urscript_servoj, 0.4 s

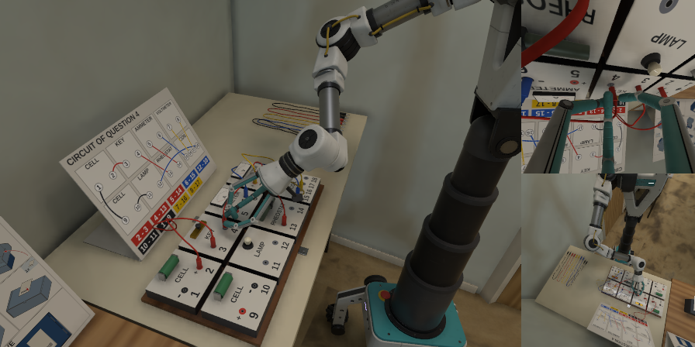R joints 61 15 -115 93 3 -66 56, 607 103 78, 72 14 -68, 27 84 47, 18, tips 0 1 198, 19 17 196, 18 -10 178. Torso joints 518. Base. Camera 444 753 711, 9 -79 -60, -99 -12 0
servoj([1.0626, 0.2569, -2.0108, 1.6159, 0.0601, -1.1512, 0.9700])
rq_move(228)
set_thumb([0.000, 0.001, 0.198])
set_index([0.019, 0.017, 0.196])
set_middle([0.018, -0.010, 0.178])
set_torso([0.518])
set_base([0.000, 0.000, 0.0000])

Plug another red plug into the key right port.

servoj([1.0408, 0.3728, -1.9551, 1.6568, -0.0185, -0.9315, 1.0975])
rq_move(225)
set_thumb([0.000, -0.003, 0.197])
